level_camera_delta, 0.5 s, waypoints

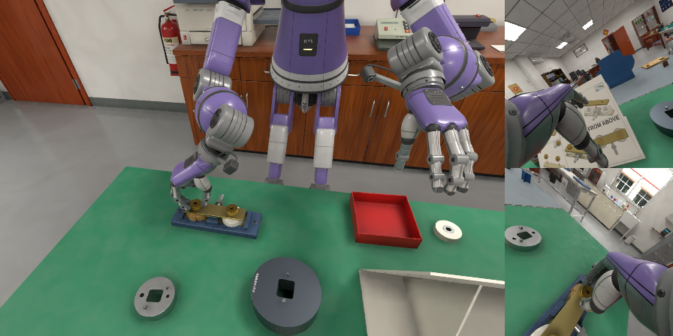R -159 472 436, 0 100 0, -100 0 -4, 23, tips 15 27 125, 24 64 126, 7 64 126, -10 40 66. L 258 307 332, -8 90 -42, -2 42 91, 96, tips 15 12 123, 21 -106 124, 4 -106 125, -13 -107 122. Base. Camera 534, -3 65 76, 100 5 0

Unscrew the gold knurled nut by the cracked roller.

R499501500500423500482t501513497i499494498m500494497r500500496 L500500500t500500500
